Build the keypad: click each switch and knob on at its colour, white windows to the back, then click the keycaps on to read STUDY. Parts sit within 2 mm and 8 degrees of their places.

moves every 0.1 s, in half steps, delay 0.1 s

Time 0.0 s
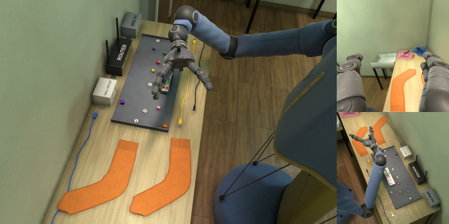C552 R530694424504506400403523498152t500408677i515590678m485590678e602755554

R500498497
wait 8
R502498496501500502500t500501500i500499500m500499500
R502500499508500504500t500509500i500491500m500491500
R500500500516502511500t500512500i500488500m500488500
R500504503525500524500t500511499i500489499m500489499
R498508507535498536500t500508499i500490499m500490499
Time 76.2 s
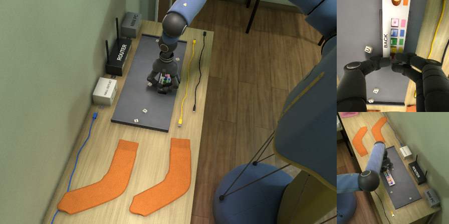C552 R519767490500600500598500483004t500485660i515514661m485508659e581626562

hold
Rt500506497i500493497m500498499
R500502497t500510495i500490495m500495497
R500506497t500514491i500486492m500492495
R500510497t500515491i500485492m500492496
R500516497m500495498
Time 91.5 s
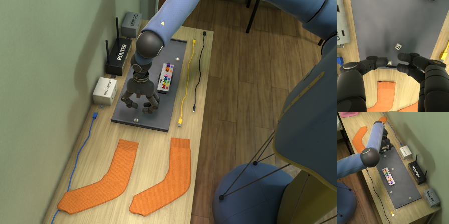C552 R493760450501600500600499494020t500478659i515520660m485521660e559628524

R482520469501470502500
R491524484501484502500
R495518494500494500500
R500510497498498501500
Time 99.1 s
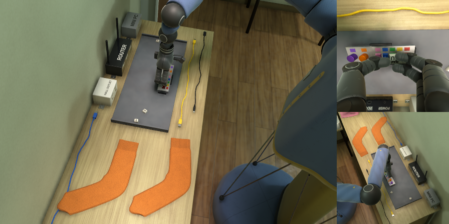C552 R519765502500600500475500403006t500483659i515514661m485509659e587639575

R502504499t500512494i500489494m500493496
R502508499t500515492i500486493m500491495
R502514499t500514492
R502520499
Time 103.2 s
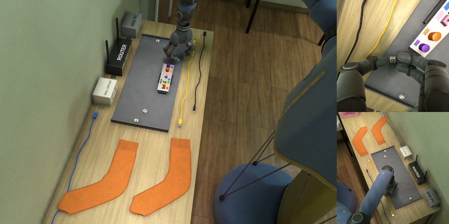C552 R537766543501600500407500463019t500479659i515520660m485519660e620642601

R500518500501496502500t500505500i500495500m500496500
R500514497m500495500
R500508497t500505500i500495500m500495500
R500502497t500504500i500494500m500495500
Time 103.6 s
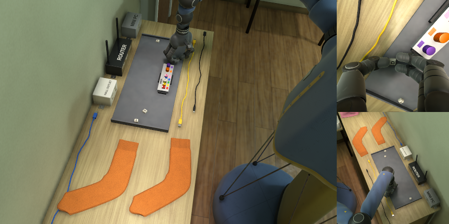C552 R537771543500600500408500460010t500483659i515516660m485515660e619645601

Rt500503500i500495500m500495500
Rt500498500i500494500m500500499
Ri500494499m500500499
Rt500502499i500499499m500497499
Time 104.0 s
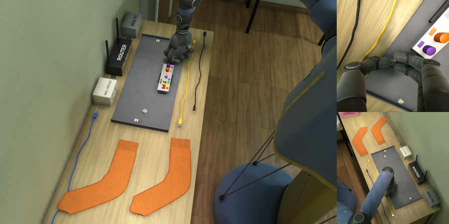C552 R537771543500600500408500460007t500483659i515509660m485514660e619645601

R500498497t500505498i500500499m500496499
hold
Ri500500499
hold
R499490496502496503500
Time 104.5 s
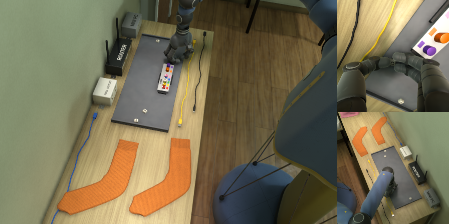C552 R537771543500600500408500461005t500483659i515509659m485514661e619645601

R498480491504490509500
R498462484505472514500
R495450476508454517500e520468503
R489454468513438518500e510466497
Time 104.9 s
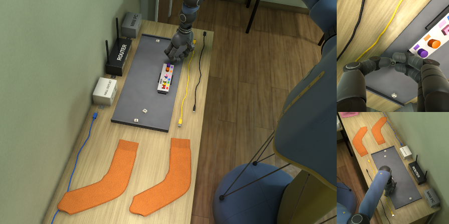C552 R536765541492600503415495447005t500484659i515509659m485515661e621643601

R487468462518426517500e500476493
R487482460521420514500m500495497e493482490
R486490461524420512500
R486494461526420508500
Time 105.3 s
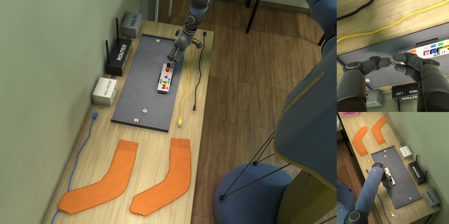C552 R533760533477597508458497409005t500484659i515509659m485515661e621635599

R484494459525422504500e475490484
R484496459523424498500e472486479
R484498459522424493500e466488475
R483498460522422489500e464486472
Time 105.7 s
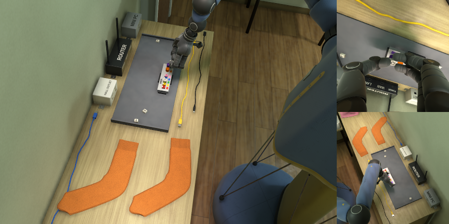C552 R529759524471595509523516404005t500484659i515509659m485515661e613631593

R482498463521422484500e462482469
R484502462517420480500e458484464
R483502460513420478500e457486462
R481502462509420476500e454488459
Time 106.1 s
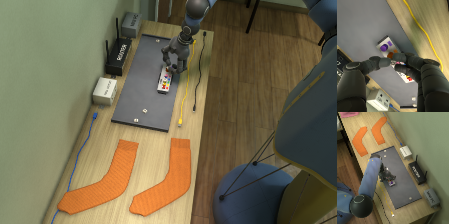C552 R526760517478597507569521431005t500484659i515509659m485515661e606628587

R481504462506422475500e453490458
R485504466503432478500e457494460
R488502474500446480500e464498465
R492502483497464482500e474502475
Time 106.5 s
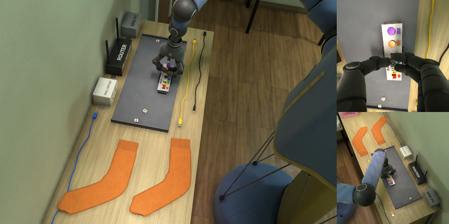C552 R522761510493600503597508479005t500484659i515509659m485515661e596624577

R496500491496482488500
R498498494498494494500
hold
hold
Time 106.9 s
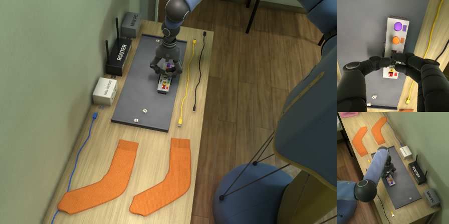C552 R521762508500600500600500491005t500484659i515509659m485515661e592624573

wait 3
Rt500503499m500494497
hold
hold
R502502499500498500500
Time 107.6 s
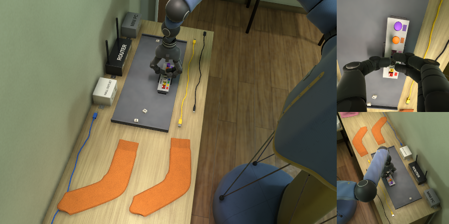C552 R521762508500600500600500491005t500484659i515509659m485515661e592624573

R502504499500496500500
R502506499
R500508497
R500508497
